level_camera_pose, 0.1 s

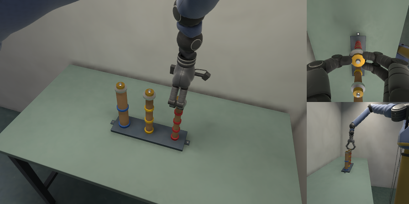R 115 608 614, 0 100 1, -37 0 -93, 23, tips 0 -25 158, 15 20 159, -15 20 159. Base. Camera 859, 2 71 71, 100 -2 0
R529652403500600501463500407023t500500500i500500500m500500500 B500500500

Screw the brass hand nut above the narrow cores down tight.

R529652403500600500432500427007t500513494i500490496m500489495
